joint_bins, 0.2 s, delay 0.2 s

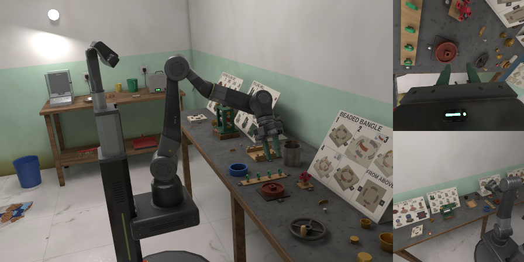R joints 16 20 94 -34 64 -28, 443 -288 151, -4 -52 -85, 45 -77 45, 38. Torso joints 314. Base. Camera -163 -1406 688, 25 92 -32, 95 -29 -8

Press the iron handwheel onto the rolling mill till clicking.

143 135 124 120 118 91 89 128 128 128 128
